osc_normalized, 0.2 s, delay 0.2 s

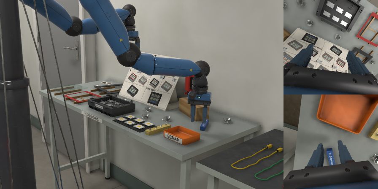R 447 -537 65, 0 0 -100, -28 96 0, 40. L 624 -22 292, 0 0 -100, 0 100 0, 94. Base. Camera -870 -1159 557, 79 56 -26, 58 -82 0

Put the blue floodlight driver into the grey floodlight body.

[0.170, 0.012, 0.001, -0.103, -0.034, -0.033, 0.15, 0.000, 0.000, 0.000, 0.000, 0.000, 0.000, -1.00, 0.000, 0.000, 0.000]
